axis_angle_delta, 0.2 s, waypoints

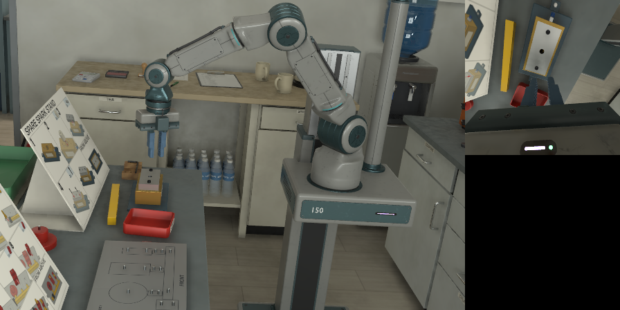R 116 -529 158, 0 0 -100, -41 91 0, 18. Base. Camera 1688 -458 734, -94 8 -34, 6 99 9

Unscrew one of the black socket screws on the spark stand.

position: 0.4 -1.5 -1.5; rotation: -0.01 0.00 -1.00 28.1
base: 0.0 0.0 -0.1
